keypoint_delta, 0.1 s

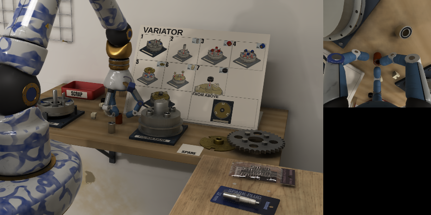R -116 451 1247, 0 100 -1, -100 0 5, 29, tips 0 -28 134, 13 8 126, -21 12 132. Base. Camera 473, 1 32 95, 100 -3 0

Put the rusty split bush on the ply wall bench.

R500505500515500499486500501t500502499i514508508m496502501 B500500500
